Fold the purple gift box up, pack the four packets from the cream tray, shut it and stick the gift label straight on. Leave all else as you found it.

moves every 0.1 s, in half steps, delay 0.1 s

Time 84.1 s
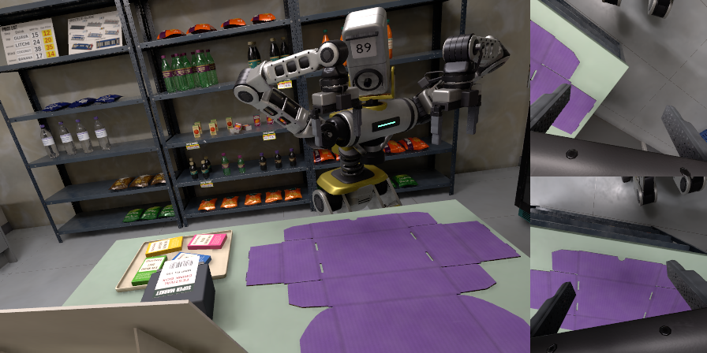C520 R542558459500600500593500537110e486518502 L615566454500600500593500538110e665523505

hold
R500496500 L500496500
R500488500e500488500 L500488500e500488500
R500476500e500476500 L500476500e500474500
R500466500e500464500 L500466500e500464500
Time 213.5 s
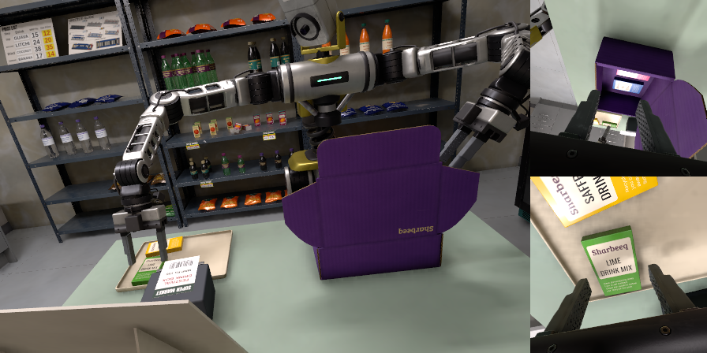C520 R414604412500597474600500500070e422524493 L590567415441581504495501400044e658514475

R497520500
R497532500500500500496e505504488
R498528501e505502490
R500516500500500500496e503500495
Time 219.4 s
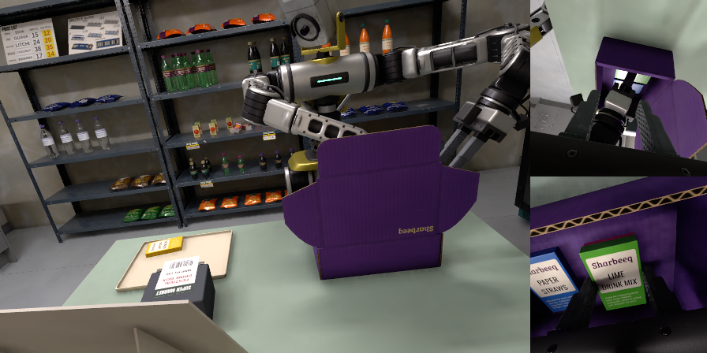C520 R556607406500597474600500500059e494526446 L590567415441581504495501400044e658514475

hold
R500490500
R500474500
R497446500
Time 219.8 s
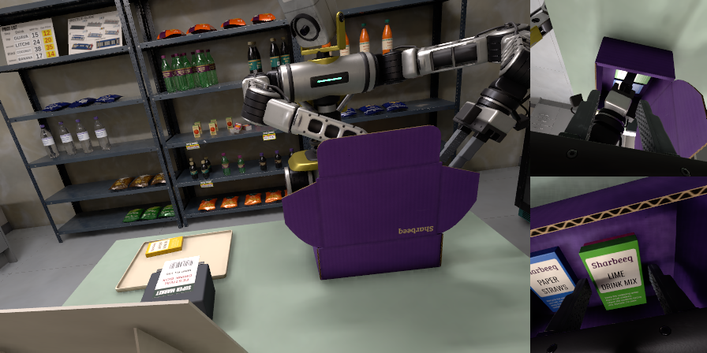C520 R556606406500597474600500500070e494526446 L590567415441581504495502400044e658514475

R496412501500498500500
R474404506500490500500
R438422513500478500500e418444509
R408452518500468500500e392456518
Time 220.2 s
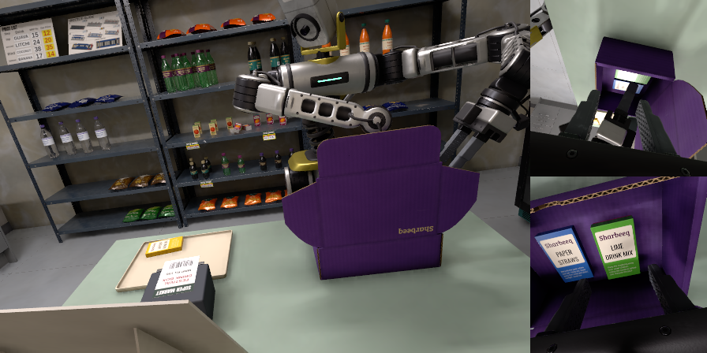C520 R553590407501597474600500503070e488517446 L590567415441581504495502400044e658514475

R389480521501460502500
R382498524501458502500
R380500526500458500500
R380500526500458500500e384502564
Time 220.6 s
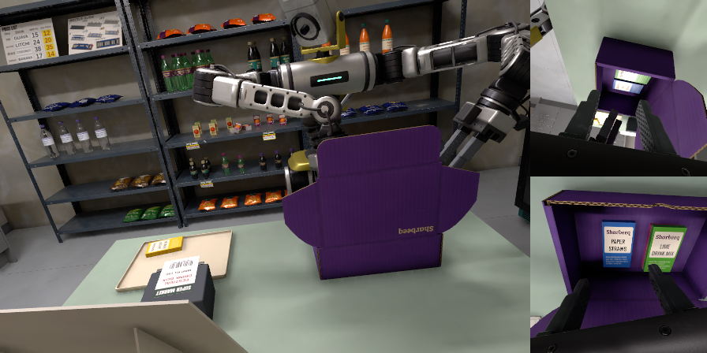C520 R530583411508596475595500531070e462511453 L590567415441581504495502400044e658514475

R383502526501458502500e398502571
R383502526501458502500e407508579
R380500526501456502500
R380500526501456502500
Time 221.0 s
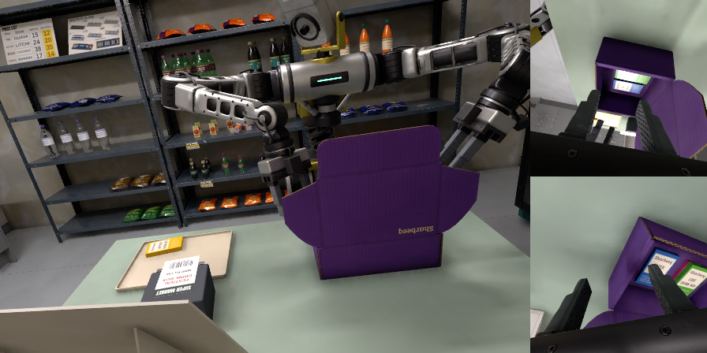C520 R504583417515596479581500559070e438513469 L590567415441581504495502400044e658514475

R380500526500458500500
R380502526500458500500
R380502526501456502500e461514578
R381502527501456502500e473508565
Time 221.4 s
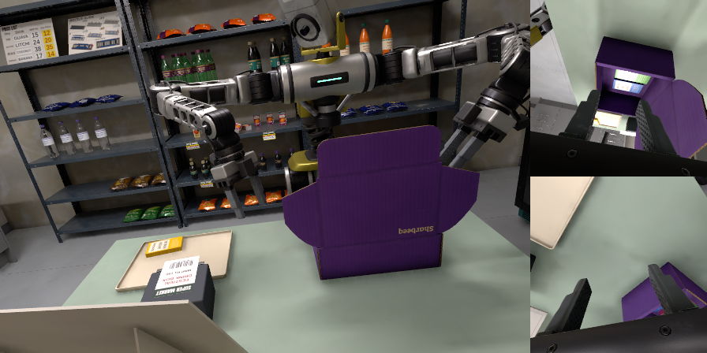C520 R478583423522596485558500582070e424518489 L590567415441581504495501400044e658514475

R381500527501456502500
R380500526500456503500
R380500526498456501500
R379500527500456500500
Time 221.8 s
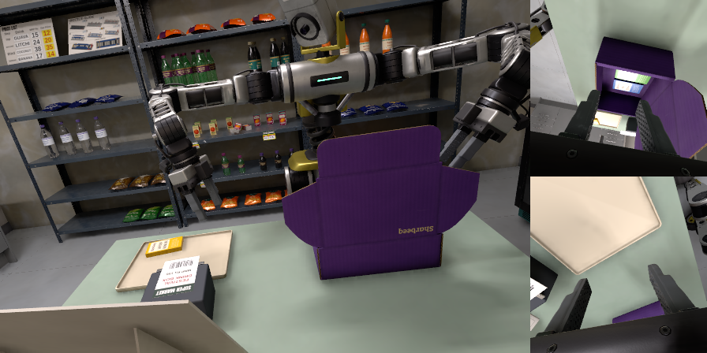C520 R451583429525597493528500596070e419520502 L590567415441581504495502400044e658514475

R379500527500456500500
R387516525501458502500
R399542523500462503500
R426566515498474501500
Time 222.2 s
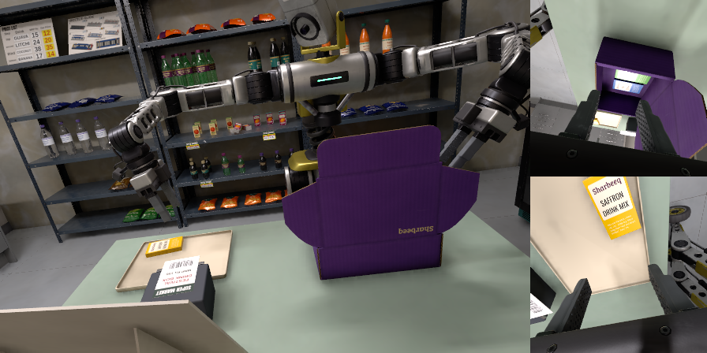C520 R425584435527596501496500600070e418521506 L590567415441581504495501400044e658514475

R464582507498488501500
R492576499
R500554500501498502500e503502479
R502528499
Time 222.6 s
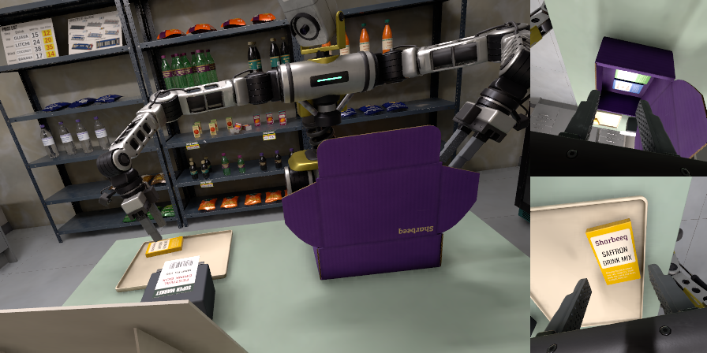C520 R415600438526596504484500599070e419524501 L590567415441581504495501400044e658514475

R500510497498500501500
hold
hold
hold
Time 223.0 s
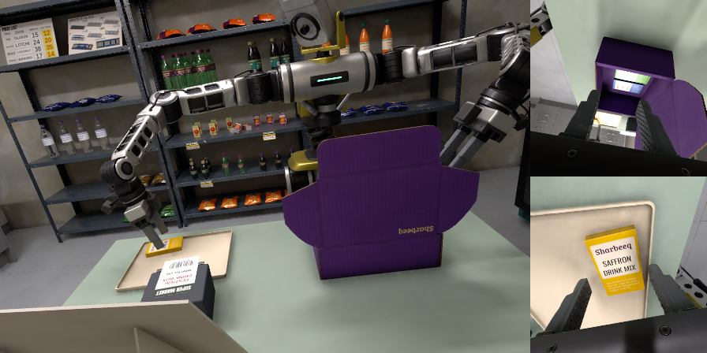C520 R415604437526597504483500599070e420524499 L590567415441581504495501400044e658514475

R500518503500500500496
R498534504
R497530503
R498516501500500500496
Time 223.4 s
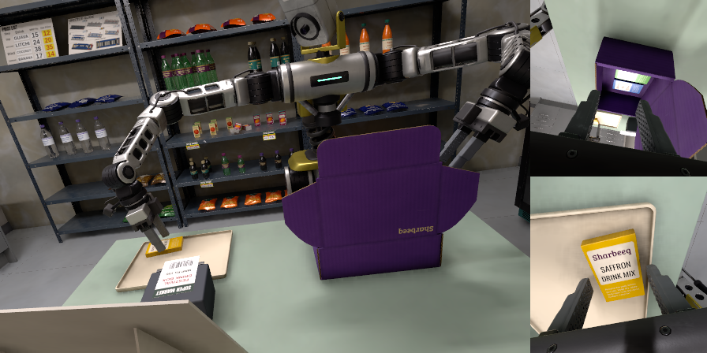C520 R415608438526597504483500599066e420525498 L590567415441581504495501400044e658514475

hold
R500508497500500500496
hold
R500506494497500500496
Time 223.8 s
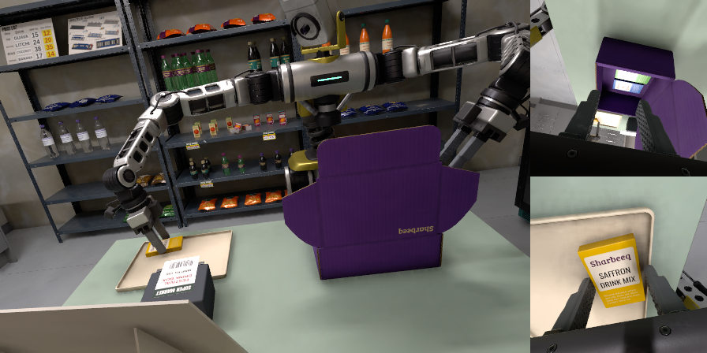C520 R415609439526597505484499599059e420525498 L590567415441581504495501400044e658514475

hold
R500506494497500500496
hold
R500504494497500500496
R500488494
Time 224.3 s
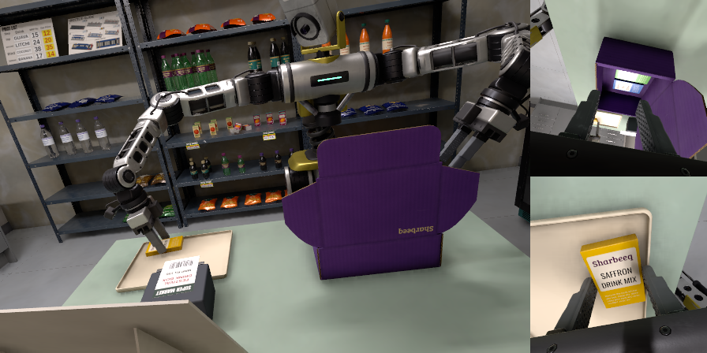C520 R415609439525597506484498599056e420525497 L590567415441581504495501400044e658514475

R502464493
R502426499497500500506
R507398499497502500500
R535398491500514500500
